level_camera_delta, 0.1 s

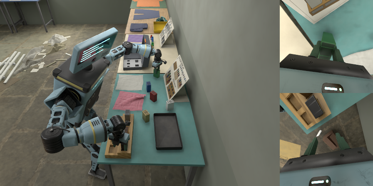R -135 969 660, -2 100 1, 93 2 -36, 60. L 157 1102 1655, 0 100 0, -66 0 -75, 37. Base. Camera 1975, -1 64 77, 100 2 0

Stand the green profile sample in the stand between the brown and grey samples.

R500500500 L500463500500500500464 B500500500
